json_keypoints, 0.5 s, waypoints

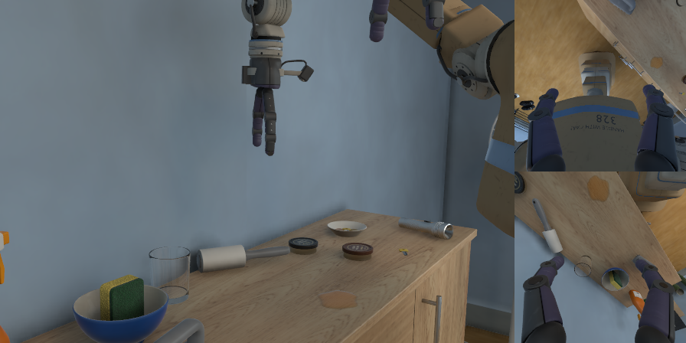R 372 -416 312, 2 0 -100, -1 100 0, 111, tips 0 -64 147, 0 64 147. L 279 -52 480, 0 0 -100, 0 -100 0, 126, tips 0 75 146, 0 -74 147. Camera 525 510 415, -15 -98 -16, -99 15 0
{"right": {"points": [368.8, -416.4, 431.8, 372.6, -481.6, 311.5, 370.7, -350.2, 312.1], "thumb": [0.0, -64.4, 146.6], "index": [0.0, 63.6, 147.3]}, "left": {"points": [279.3, -52.4, 600.3, 278.9, -125.3, 480.2, 279.1, 20.8, 480.4], "thumb": [0.0, 74.6, 146.0], "index": [0.0, -74.1, 146.5]}}

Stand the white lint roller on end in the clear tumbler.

{"right": {"points": [341.7, -500.0, 350.1, 369.1, -545.6, 231.5, 360.2, -445.9, 233.3], "thumb": [0.0, -51.7, 145.9], "index": [0.0, 42.8, 146.5]}, "left": {"points": [278.9, -53.5, 600.4, 278.5, -126.4, 480.3, 278.7, 19.7, 480.5]}}
